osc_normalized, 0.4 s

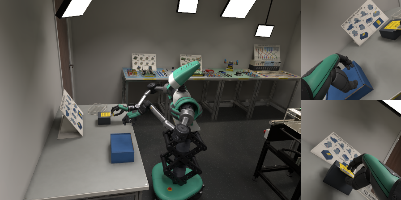R 628 -126 933, 78 10 -61, 61 8 79, 22, tips 15 29 124, 23 65 125, 6 65 125, -10 40 66, -22 39 60. L 491 214 1022, 20 0 -98, -98 0 -20, 42, tips 15 -18 124, 24 -75 125, 6 -75 125, -10 -40 66, -22 -39 60. Base. Camera 516 1642 1845, -11 -91 -40, -99 9 7

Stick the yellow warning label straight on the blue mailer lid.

[0.000, 0.000, 0.000, 0.000, 0.000, 0.000, 0.82, 0.001, 0.030, 0.000, 0.000, -0.043, 0.001, 0.000, -0.048, 0.003, 0.000, 0.000, 0.000, 0.000, 0.000, 0.000, 0.000, 0.000, 0.000, 0.000, 0.000, 0.000, 0.13, 0.000, 0.000, 0.000, 0.000, 0.000, 0.000, 0.000, 0.000, 0.000, 0.000, 0.000, 0.000, 0.000, 0.000, 0.000, 0.000, 0.000, 0.000]
